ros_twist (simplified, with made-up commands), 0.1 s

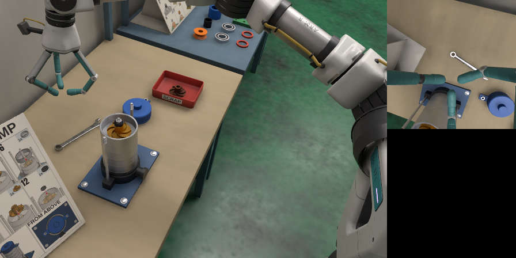R 768 -137 956, 4 16 -99, -32 -93 -16, 23, tips 0 -18 168, 16 9 168, -15 9 168. Base. Camera 328 430 1573, 12 -69 -71, -95 -29 12

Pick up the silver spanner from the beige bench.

twist: {linear: {x: 0.022, y: -0.006, z: -0.254}, angular: {x: 0.08, y: -0.02, z: -0.05}}
gripper: {position: 0.023}
thumb: {thumb_x: 0.000, thumb_y: 0.000, thumb_z: 0.000}
index: {index_x: 0.000, index_y: 0.000, index_z: 0.000}
middle: {middle_x: 0.000, middle_y: 0.000, middle_z: 0.000}
cmd_vel: {linear: {x: 0.000, y: 0.000}, angular: {z: 0.00}}
